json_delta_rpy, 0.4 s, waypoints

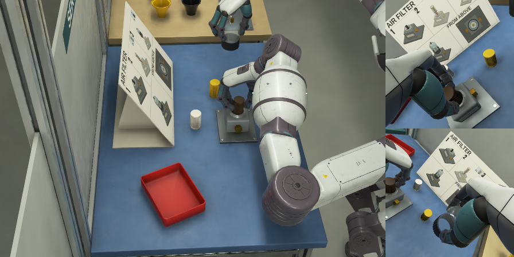R 673 -183 1065, 0 0 -100, 87 49 0, 46, tips 22 24 153, 29 91 155, 6 91 155. L 640 33 957, -1 0 -100, -100 0 1, 28, tips 21 -24 153, 30 -74 154, 6 -71 154. Camera 645 1312 2126, 7 -70 -71, -99 -11 1

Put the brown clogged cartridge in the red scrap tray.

{"right": {"position": {"x": 0.0, "y": 0.0, "z": 0.2}, "grip": 0.26, "thumb": {"thumb_x": 2.2, "thumb_y": 33.1, "thumb_z": -9.0}, "index": {"index_x": -0.6, "index_y": -22.1, "index_z": -5.9}, "middle": {"middle_x": 0.8, "middle_y": -12.7, "middle_z": -3.8}}, "left": {"position": {"x": 0.2, "y": 0.1, "z": 12.3}, "grip": 0.09, "thumb": {"thumb_x": 0.1, "thumb_y": -8.8, "thumb_z": -1.0}, "index": {"index_x": 0.0, "index_y": 3.1, "index_z": -1.0}, "middle": {"middle_x": -0.1, "middle_y": 2.4, "middle_z": -0.7}}}
